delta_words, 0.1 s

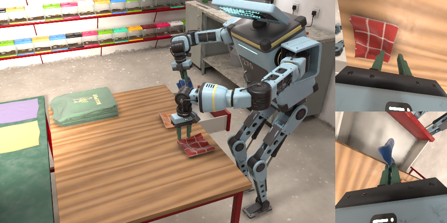R 91 783 1707, 20 97 -10, 89 -23 -40, 5. L 61 833 1198, 0 100 0, -92 0 -39, 36. Base. Camera 1693, -1 50 86, 100 2 0

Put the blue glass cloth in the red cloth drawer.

R right 12 down 1 away 1 cw 6 tipright 1 close 1 L right 0 B500500500
